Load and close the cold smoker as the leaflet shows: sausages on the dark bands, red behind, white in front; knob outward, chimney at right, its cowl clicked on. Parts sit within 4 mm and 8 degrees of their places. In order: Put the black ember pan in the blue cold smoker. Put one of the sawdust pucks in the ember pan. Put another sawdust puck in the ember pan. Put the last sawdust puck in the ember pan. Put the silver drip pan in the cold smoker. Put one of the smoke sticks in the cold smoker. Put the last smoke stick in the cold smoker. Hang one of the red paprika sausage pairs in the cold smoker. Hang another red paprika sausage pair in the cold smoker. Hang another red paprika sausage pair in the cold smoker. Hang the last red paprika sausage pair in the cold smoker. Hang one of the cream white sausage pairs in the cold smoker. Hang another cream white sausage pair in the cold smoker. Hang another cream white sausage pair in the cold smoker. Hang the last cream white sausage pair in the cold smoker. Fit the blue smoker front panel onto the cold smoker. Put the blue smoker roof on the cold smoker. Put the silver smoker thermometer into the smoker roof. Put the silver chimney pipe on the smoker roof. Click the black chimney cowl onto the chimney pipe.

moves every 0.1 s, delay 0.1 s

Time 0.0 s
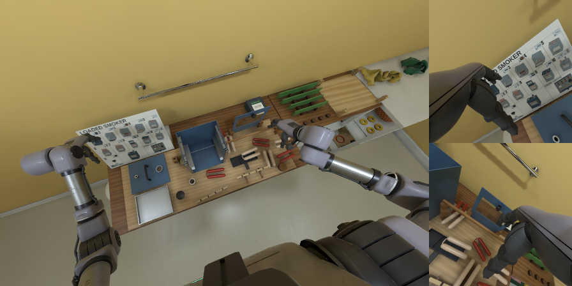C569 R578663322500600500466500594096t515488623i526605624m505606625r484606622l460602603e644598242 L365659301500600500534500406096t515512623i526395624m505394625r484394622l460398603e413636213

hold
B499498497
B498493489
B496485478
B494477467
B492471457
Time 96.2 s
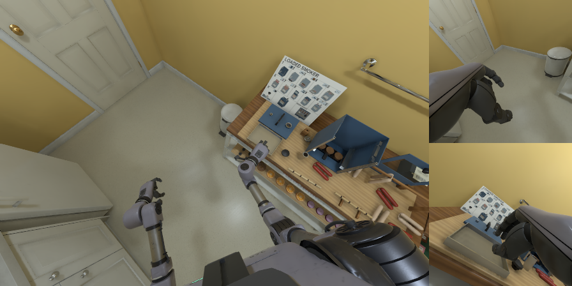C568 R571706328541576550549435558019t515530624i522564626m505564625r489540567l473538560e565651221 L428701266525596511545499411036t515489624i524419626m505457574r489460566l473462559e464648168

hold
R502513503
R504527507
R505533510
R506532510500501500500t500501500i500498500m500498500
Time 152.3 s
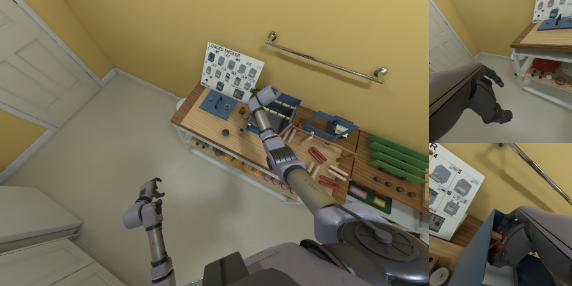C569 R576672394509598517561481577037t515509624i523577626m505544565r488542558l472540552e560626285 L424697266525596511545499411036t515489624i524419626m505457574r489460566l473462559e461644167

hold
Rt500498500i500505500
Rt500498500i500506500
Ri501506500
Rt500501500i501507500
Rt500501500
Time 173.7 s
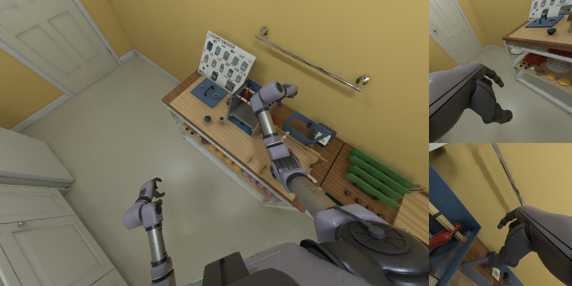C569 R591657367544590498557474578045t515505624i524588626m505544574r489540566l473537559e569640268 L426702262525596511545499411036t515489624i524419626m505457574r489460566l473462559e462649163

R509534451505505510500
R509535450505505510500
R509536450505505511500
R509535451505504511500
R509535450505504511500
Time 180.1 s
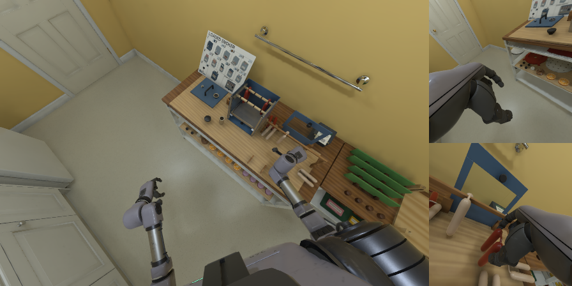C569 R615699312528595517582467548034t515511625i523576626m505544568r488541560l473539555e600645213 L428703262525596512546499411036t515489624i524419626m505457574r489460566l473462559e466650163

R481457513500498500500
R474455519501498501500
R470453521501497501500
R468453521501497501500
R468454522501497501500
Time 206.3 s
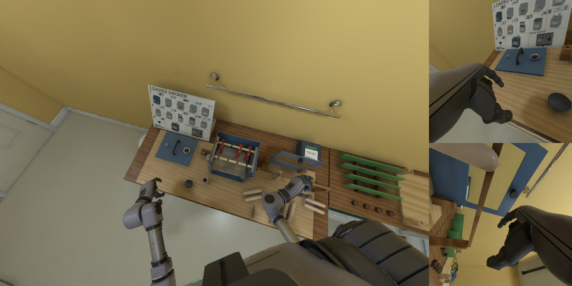C569 R619679271598515486519464592047t515504625i524588626m505543574r489540566l473537559e591639190 L430703266525596512546499411036t515489624i524419626m505457574r489460566l473462559e467650168

R489465544502497497500
R490469543501497499500
R491469546499496500500
R492472547496495502500
R496482548491495507500
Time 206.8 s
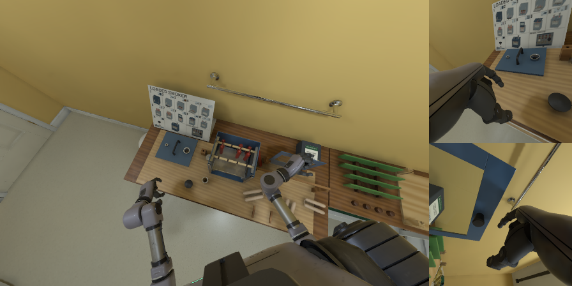C569 R613662295599514491513465593047t515504625i524588626m505543574r489540566l473537559e592645204 L430703266525596512546499411036t515489624i524419626m505457574r489460566l473462559e467650168

R500493548487495511500
R501504539486495512500
R501512532486495513500
R500519523486496512500
R501523519487496512500
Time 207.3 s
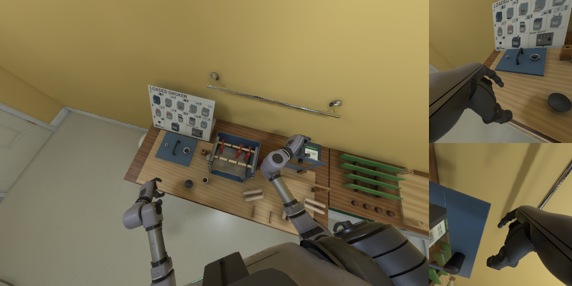C569 R613665315594532493510493599047t515504625i524588626m505543574r489540566l473537559e592649219 L430703266525596512546499411036t515489624i524419626m505457574r489460566l473462559e467650168

R501525515487496511500
R501526512487497511500
R499526511487497510500
R499526510487497510500
R499526508487496510500
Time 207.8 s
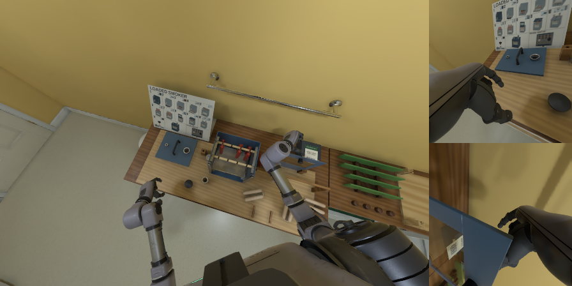C569 R613680322587547488503519598047t515504625i524588626m505543574r489540566l473537559e593649227 L430703266525596512546499411036t515489624i524419626m505457574r489460566l473462559e467650168

R498525507487496510500
R497524507488496510500
R496523507488496511500
R495523505488496511500
R494522505489496511500
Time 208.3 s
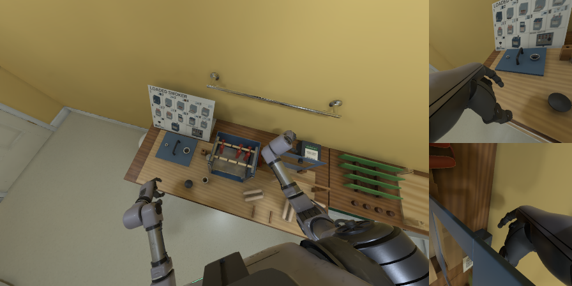C569 R611693325579559482490541591047t515504625i524588626m505543574r489540566l473537559e593649235 L430703266525596512546499411036t515489624i524419626m505457574r489460566l473462559e467650168

R493521504489495511500
R493520504489495511500
R491520503489494512500
R489520504490494513500
R489519503490494514500
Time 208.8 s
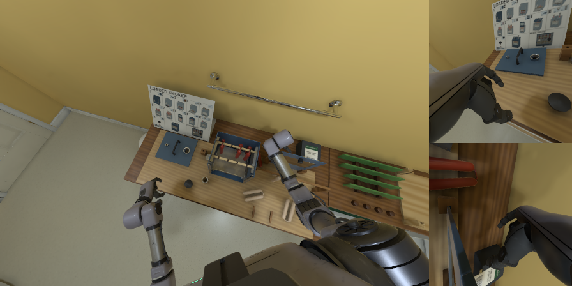C569 R606705327567570476472554579047t515504625i524588626m505543574r489540566l473537559e593648242 L430703266525596512546499411036t515489624i524419626m505457574r489460566l473462559e467650168

R488518503490493514500
R486515503491493514500
R484513503492494515500
R484511503493494516500
R485510503494493515500
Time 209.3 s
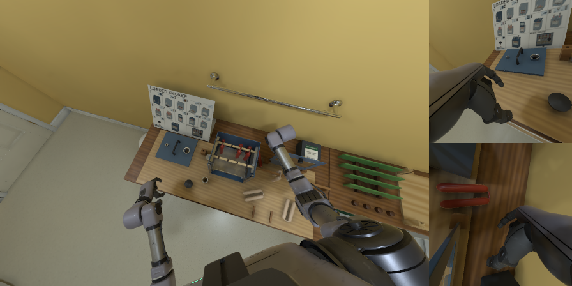C569 R598713328551581471448556564047t515504625i524588626m505543574r489540566l473537559e594646250 L430703266525596512546499411036t515489624i524419626m505457574r489460566l473462559e467650168

R483508503495493515500
R482506502495494515500
R483505502495494516500
R483504502496494516500
R482502502496494517500
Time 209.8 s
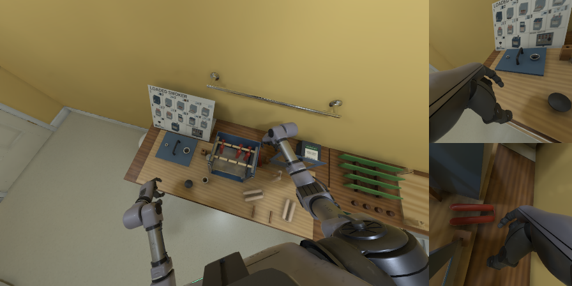C569 R588717329531590468426544552047t515504625i524588626m505543574r489540566l473537559e595644257 L430703266525596512546499411036t515489624i524419626m505457574r489460566l473462559e467650168

R480500500496493518500
R480496501497492519500
R479494500498492520500
R481491501499491520500
R484490501500491519500
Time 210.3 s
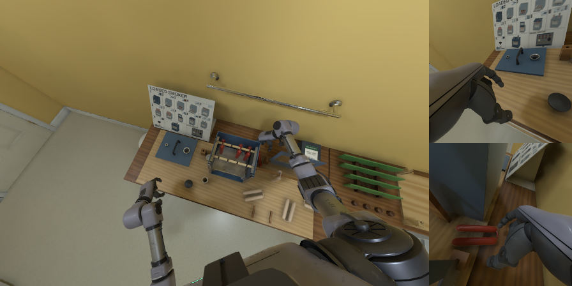C569 R576715329504594466409517537047t515504625i524588626m505543574r489540566l473537559e596641263 L430703266525596512546499411036t515489624i524419626m505457574r489460566l473462559e467650168

R489490501501492515500
R494493500501494509500
R497496500501497505500
hold
hold
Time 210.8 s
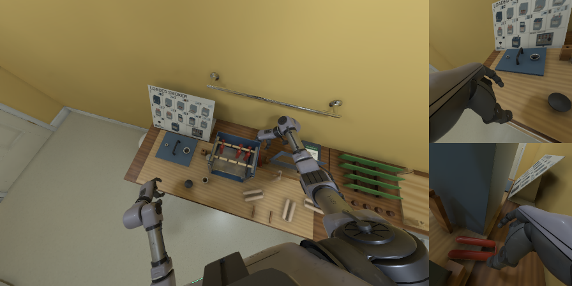C569 R572712330492594467404502529047t515504625i524588626m505543574r489540566l473537559e597639266 L430703266525596512546499411036t515489624i524419626m505457574r489460566l473462559e467650168

hold
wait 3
R500512498
R500523496499499500500
R498528494
R498528495500499499500
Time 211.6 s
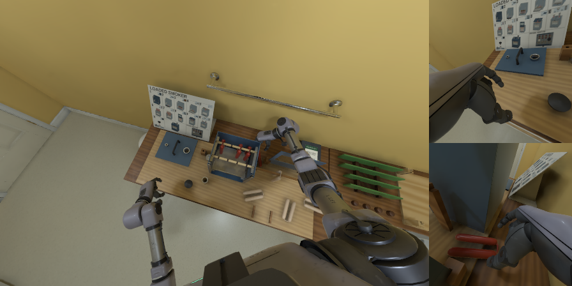C569 R572718329492594466404502528047t515504625i524588626m505543574r489540566l473537559e593639269 L430703266525596511546499411036t515489624i524419626m505457574r489460566l473462559e467650168

R500525495t500504500i500497500
R500520496
R500510499i500496500
R500503500
Rt501514499i499486499m500500498r500500498l500500499
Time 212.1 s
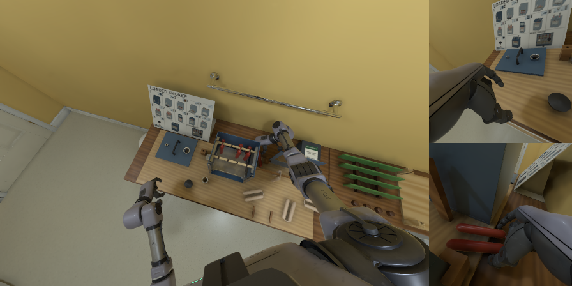C569 R572728327492594466404502528041t515507625i524585626m505543574r489540566l473537559e587638274 L430703266525596512546499411036t515489624i524419626m505457574r489460566l473462559e467650168

Rt500501500i500499500m500501500r500499500l500500501
Rt500502500i500497500m500500499r500500499l500500499
Rm500500498r500500498l500501498
Rt500503500i500496500m500500497l500500497
Rt500504499i500495499m500500497r500500497l500500498
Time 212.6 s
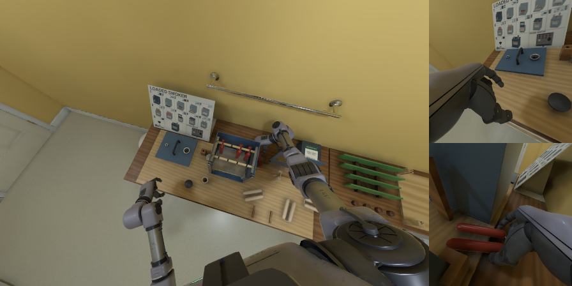C569 R572728327493594466404503528035t515512625i523579626m505544571r489540563l473538557e588638274 L430703266525596512546499411036t515489624i524419626m505457574r489460566l473462559e467650168

Rm500500497r500501498l500500498
Rt501505500r500501498l500501499
hold
R500498501
R500492506502500501500
R500484512504500501500
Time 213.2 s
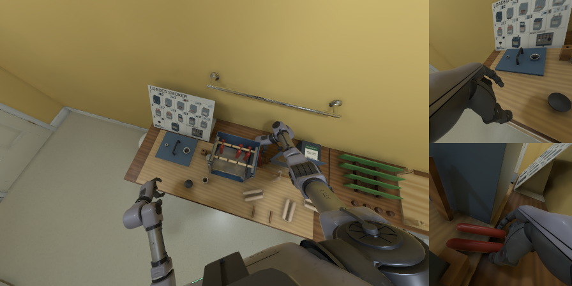C569 R572728327493594466404503528034t515512624i523579625m505543568r488541561l473539555e588638274 L430703266525596512546499411036t515489624i524419626m505457574r489460566l473462559e467650168

R500481517509501501500
R499481518514502502500
R500481518518502502500
R499480518519502503500
R498481518519502503500
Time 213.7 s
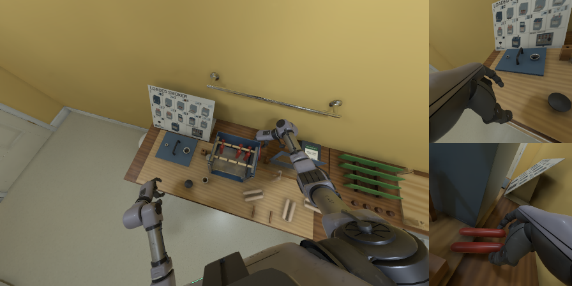C569 R571718337490599490405493529034t515512625i523579625m505543568r488541561l473539555e598640263 L430703266525596511546499411036t515489624i524419626m505457574r489460566l473462559e467650168

R498482519519502503500
R499482519519502503500
R500482519519502503500
R500479519519502503500
R499475518518502502500
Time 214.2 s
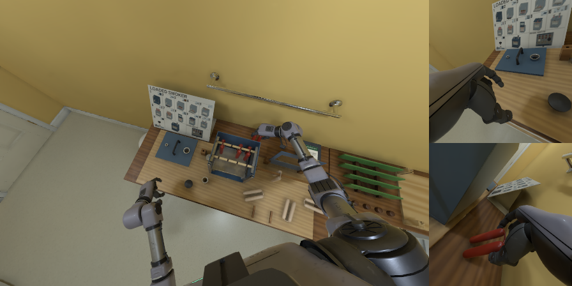C569 R570708349485596524406478528033t515512625i523579625m505543568r488541561l473539555e606638257 L430703266525596512546499411036t515489624i524419626m505457574r489460566l473462559e467650168

R497466512513502502500t500504500l500500499
R494458504506501501500
R490453497
R485452492501500501500
R483453486
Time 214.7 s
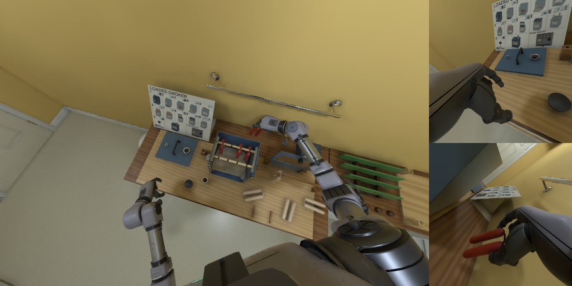C569 R568689353484591539407472526033t515512625i523579625m505543568r488541561l473539554e614635252 L430703266525596512546499411036t515489624i524419626m505457574r489460566l473462559e467650168

R483452481
R485454478
R486454477
R486452483
R486451492
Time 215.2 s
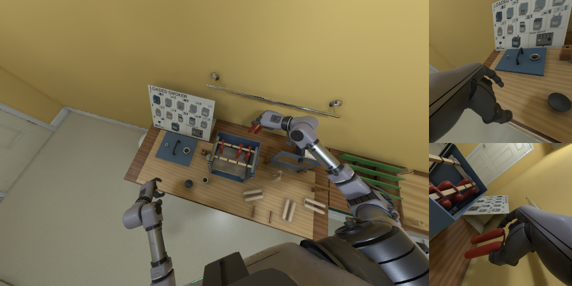C569 R559664342483590540408472526033t515512625i523579625m505543568r488541561l473539554e628624247 L430703266525596511546499411036t515489624i524419626m505457574r489460566l473462559e467650168

R486450501
R487454506
R490463507
R493474506
R496487503
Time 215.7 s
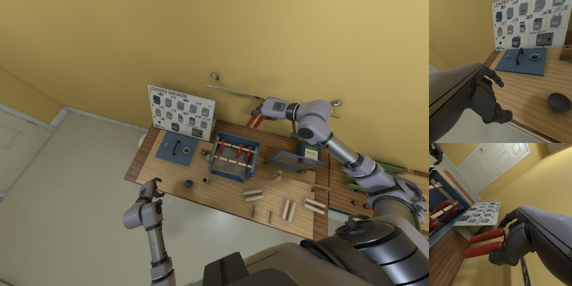C569 R552638342483590540408471526033t515512625i523579625m505543568r488541561l473539554e634613257 L430703266525596512546499411036t515489624i524419626m505457574r489460566l473462559e467650168

hold
R500500500
hold
R499500501
R494498502501501499500
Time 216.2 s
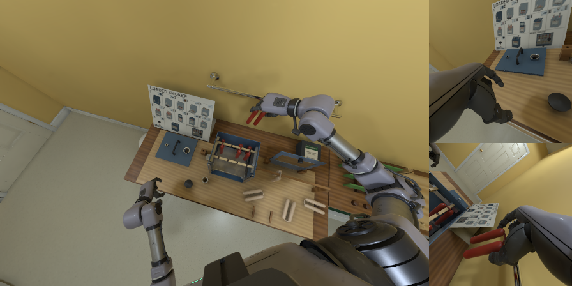C569 R552636343483590539408471526033t515512625i523579625m505543568r488541561l473539554e633614257 L430703266525596512546499411036t515489624i524419626m505457574r489460566l473462559e467650168

R487496504502502499500
R479495506502503499500
R473494508503504499500
R468492509504505498500
R468492509504505498500
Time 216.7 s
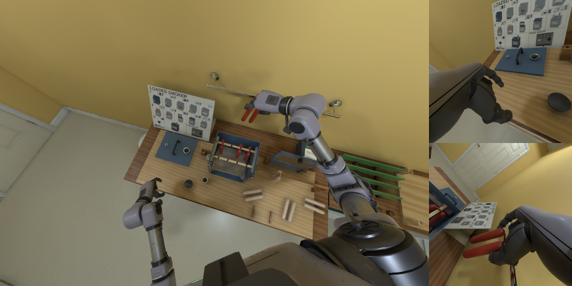C569 R544634346486589543408471528033t515512625i523579625m505543568r488541561l473539554e613633259 L430703266525596511546499411036t515489624i524419626m505457574r489460566l473462559e467650168

R468492509504506498500
R469492508504505498500
R474494506503504498500
R483496505502503498500
R492497503
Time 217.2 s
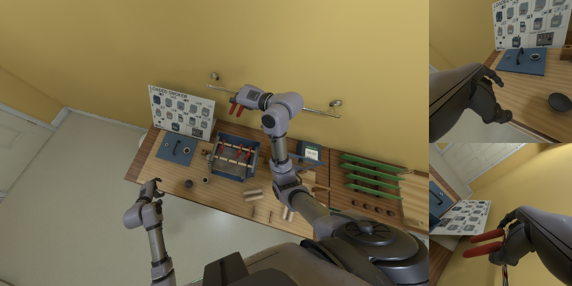C569 R528630350492586550410472534033t515512625i523579625m505543568r488541561l473539554e571647262 L430703266524596511546499411036t515489624i524419626m505457574r489460566l473462559e467650168

hold
R500500500
hold
B499501500
B496505500
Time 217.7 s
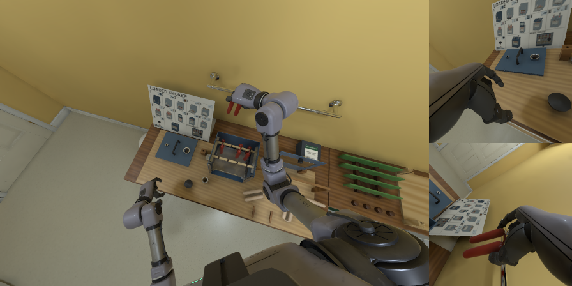C569 R526629351494586551411473535033t515512625i523579625m505543568r488541561l473539554e564647262 L430703266525596512546499411036t515489624i524419626m505457574r489460566l473462559e467650168

B489513500
B481523500
B474532500
B468539500
B463544500
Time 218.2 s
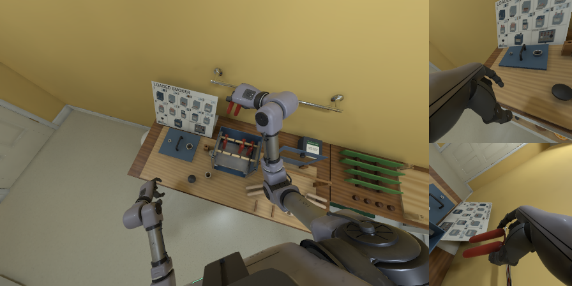C569 R519630339494586551411473537033t515512625i523579625m505543568r488541561l473539554e555648247 L422704255525596511545499411036t515489624i524419626m505457574r489460566l473462559e457651154

R500500499 B460548500
B458550500
B458551500
B460549500
B463545500
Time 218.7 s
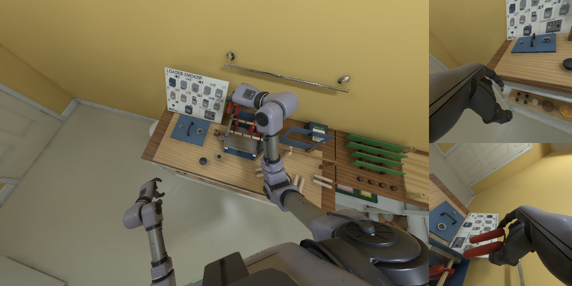C569 R518623342494586551411473537033t515512625i523579625m505543568r488541561l473539554e554641250 L421697258525596511545499411036t515489624i524419626m505457574r489460566l473462559e455644157

B467540500
B472533500
B479525500
B487516500
hold
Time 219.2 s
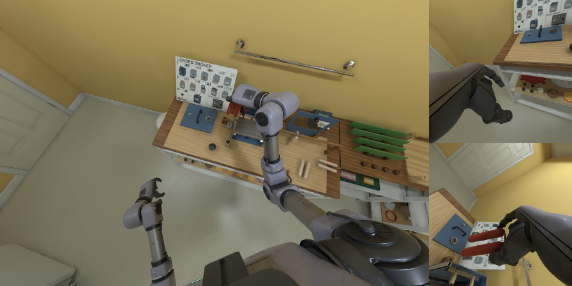C569 R523627347494586551411473536033t515512625i523579625m505543568r488541561l473539554e561645258 L427701262525596511545499411036t515489624i524419626m505457574r489460566l473462559e463647164

hold
hold
hold
hold
hold
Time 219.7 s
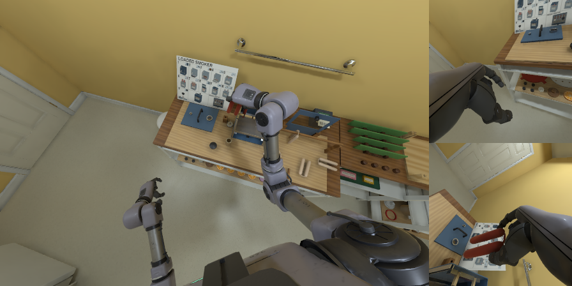C569 R521628351494586551411473536033t515512625i523579625m505543568r488541561l473539554e559646262 L425702267525596511545499411036t515489624i524419626m505457574r489460566l473462559e461649168

R504501503500506500500t500506499i500495500
R509504507500512500500t500507499i500493500m500501498r500500499
R512506510500517500500t500507499r500501498l500501499
R515506513500521500500t500508499i499492499m500500497r500501498l500501498
R516507514500524500500m500500498r500501498
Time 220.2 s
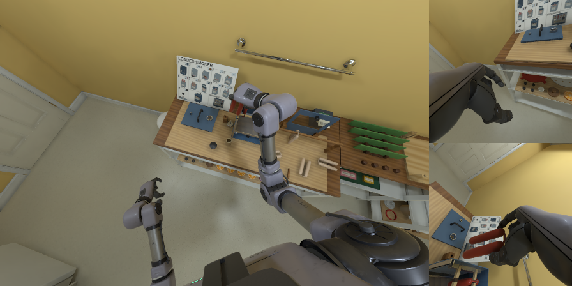C569 R525630354502586551417472549033t514513624i523578626m505544567r488541560l473539554e555647260 L425702267525596511545499411036t515489624i524419626m505457574r489460566l473462559e462649168

R517507515501525499500t501508500
R517507514501524499500t502508500r500500499
R517507515501525499500
R517507516500525499500
R517507516500525499500
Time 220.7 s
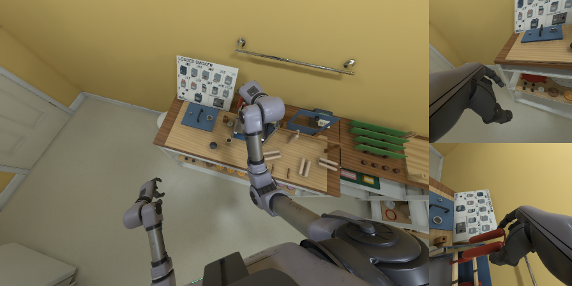C569 R535634361523586546446472580033t514513624i523578626m505544565r488542558l472539553e545646258 L425702267525596511545499411036t515489624i524419626m505457574r489460566l473462559e462649168

R518506516501525499500
R518507515501525499500
R517507516501525500500
R517507516500525500500
R518507516500525499500
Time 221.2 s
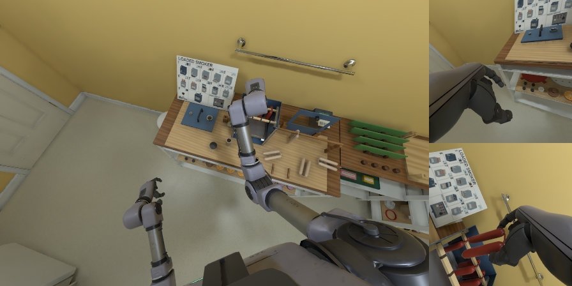C569 R546638370542586529491472596033t515513624i523578626m505544565r488542558l472539553e540642266 L425702267525596511545499411036t515489624i524419626m505457574r489460566l473462559e462649168

R519506516501524499500
R517506515501522499500
R515506514500520500500
R512505511500516500500
R508502507500510500500
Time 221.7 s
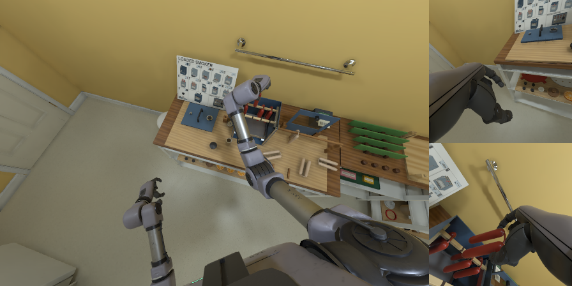C569 R555642377550586510530472591033t515513625i523578626m505544565r488542558l472539553e541635277 L425702267525596511545499411036t515489624i524419626m505457574r489460566l473462559e462649168

R504501503500505500500
hold
hold
hold
hold
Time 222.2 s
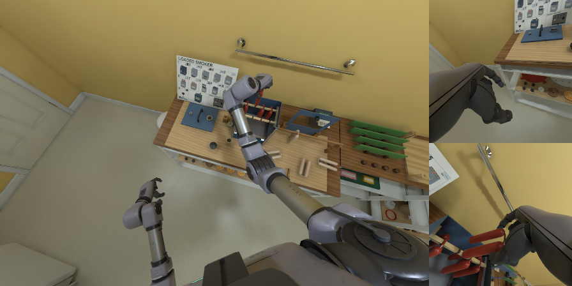C569 R556642378551586507536472589033t515513625i523578626m505544565r488542558l472539553e541634279 L425702267525596511545499411036t515489624i524419626m505457574r489460566l473462559e461649168

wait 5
R500500501
hold
hold
hold
R501510498500500502500
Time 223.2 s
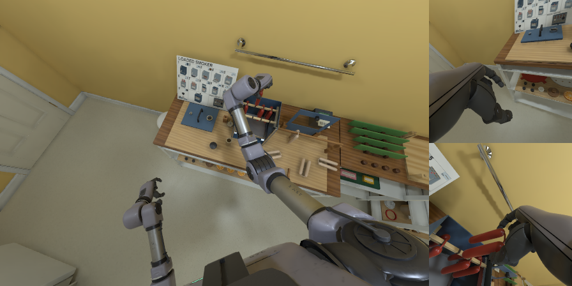C569 R556642378551586507536472589033t515513625i523578626m505544565r488542558l472539553e541634279 L425702267525596511545499411036t515489624i524419626m505457574r489460566l473462559e461649168

R502521498500500504500
R502530499
R501532502
R501534502
R501535502
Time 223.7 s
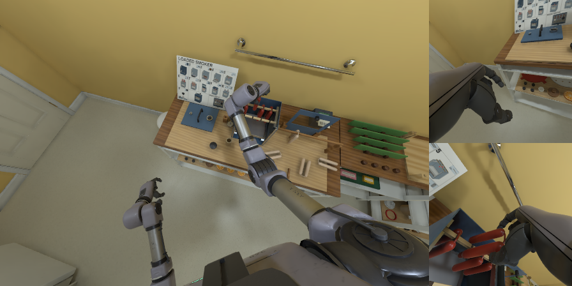C569 R557658378548588506537473589033t515513625i523578626m505544565r488542558l472539553e544637276 L425702267525596511545499411036t515489624i524419626m505457574r489460566l473462559e461649168

R501534503
R501534503
R501528502
R500522502
R500516502
